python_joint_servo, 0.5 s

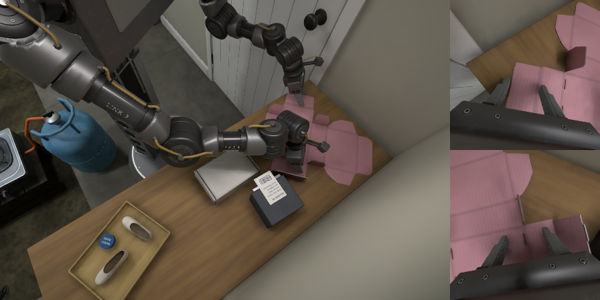R joints 40 -1 -38 58 -31 -66 58, 657 -39 17, 41 7 -91, 16 -99 0, 70. L joints 15 10 -13 93 -24 -74 50, 585 221 19, 51 -1 -86, 15 -98 10, 60. Torso joints 824. Base. Camera 529 -434 767, -15 39 -91, 91 41 2
right.servo_j([0.704, -0.020, -0.661, 1.015, -0.542, -1.157, 1.014])
right.gripper.move(0.070)
left.servo_j([0.257, 0.174, -0.227, 1.623, -0.427, -1.291, 0.866])
left.gripper.move(0.060)
torso.move(0.824)
base.move(0.000, 0.000, 0.000)

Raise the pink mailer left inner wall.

right.servo_j([0.708, -0.023, -0.668, 0.977, -0.534, -1.133, 1.006])
left.servo_j([0.250, 0.022, 0.012, 1.675, -0.602, -1.330, 0.826])
base.move(0.000, 0.000, 0.001)
